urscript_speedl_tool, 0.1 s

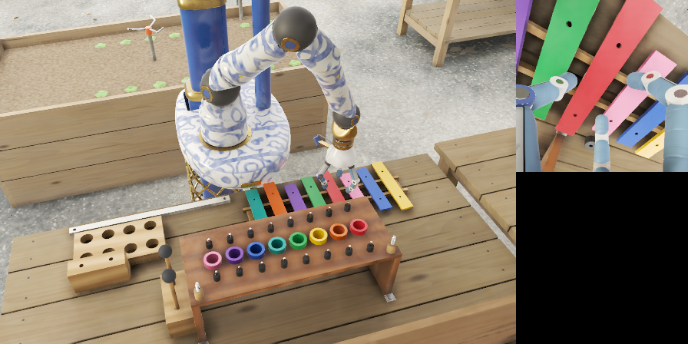R 217 978 1027, 0 100 0, 97 0 26, 64, tips 0 -40 146, 35 20 146, -34 20 147. Base. Camera 1040, -2 67 74, 100 3 0

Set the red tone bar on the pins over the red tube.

speedl(in_tool([0.000, 0.000, 0.000, 0.00, 0.00, 0.00]), a=5)
rq_move(141)
set_thumb([0.000, 0.000, 0.000])
set_index([0.000, 0.000, 0.000])
set_middle([0.000, 0.000, 0.000])
set_base([0.000, 0.000, 0.00])
